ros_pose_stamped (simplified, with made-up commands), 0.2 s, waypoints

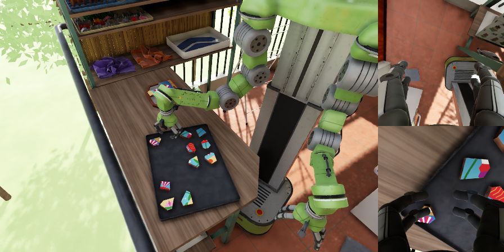R 393 -394 40, -1 -1 -100, -23 97 -1, 42, tips 18 -29 130, 18 29 131, -18 30 131, -18 -29 131. L 396 290 39, 0 0 -100, 0 -100 0, 126, tips 18 74 147, 18 -74 147, -18 -74 147, -18 74 147. Base. Camera 875 202 872, -51 -48 -72, -68 73 -1
right_pose: {position: {x: 0.3932, y: -0.3936, z: 0.0396}, orientation: {x: 0.115, y: -0.993, z: 0.004, w: 0.006}}
right_gripper: {position: 0.0422}
right_thumb: {thumb_x: 0.0182, thumb_y: -0.0291, thumb_z: 0.1304}
right_index: {index_x: 0.0184, index_y: 0.0291, index_z: 0.1309}
right_middle: {middle_x: -0.0184, middle_y: 0.0299, middle_z: 0.1309}
right_ring: {ring_x: -0.0184, ring_y: -0.0294, ring_z: 0.1312}
left_pose: {position: {x: 0.3960, y: 0.2905, z: 0.0390}, orientation: {x: -1.000, y: 0.000, z: 0.001, w: 0.001}}
left_gripper: {position: 0.1261}
left_thumb: {thumb_x: 0.0184, thumb_y: 0.0740, thumb_z: 0.1466}
left_index: {index_x: 0.0184, index_y: -0.0741, index_z: 0.1465}
left_middle: {middle_x: -0.0184, middle_y: -0.0741, middle_z: 0.1465}
left_ring: {ring_x: -0.0184, ring_y: 0.0741, ring_z: 0.1465}
base: {forward: 0.0000, left: 0.0000, turn_left: 0.000}

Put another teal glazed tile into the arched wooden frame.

right_pose: {position: {x: 0.4365, y: -0.3395, z: 0.0389}, orientation: {x: 0.184, y: -0.983, z: -0.001, w: -0.002}}
right_thumb: {thumb_x: 0.0182, thumb_y: -0.0293, thumb_z: 0.1304}
right_index: {index_x: 0.0184, index_y: 0.0286, index_z: 0.1308}
right_middle: {middle_x: -0.0184, middle_y: 0.0300, middle_z: 0.1309}
right_ring: {ring_x: -0.0184, ring_y: -0.0289, ring_z: 0.1312}
left_pose: {position: {x: 0.3960, y: 0.2902, z: 0.0391}, orientation: {x: -1.000, y: 0.000, z: 0.000, w: 0.001}}
base: {forward: -0.0001, left: -0.0001, turn_left: 0.000}
